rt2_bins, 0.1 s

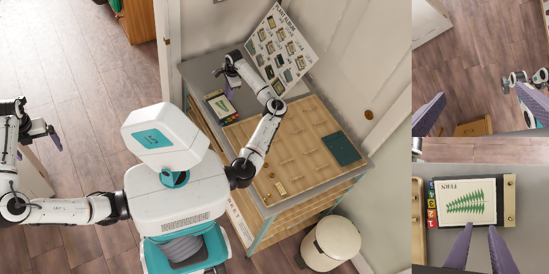R 562 -391 72, 1 0 -100, 100 2 1, 29. L 324 432 313, 0 0 -100, 0 -100 0, 128. Base. Camera -442 99 1476, 49 -19 -85, -30 -95 4

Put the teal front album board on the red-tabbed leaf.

0 115 113 128 128 128 115 118 128 128 128 128 128 128 0 128 128 128
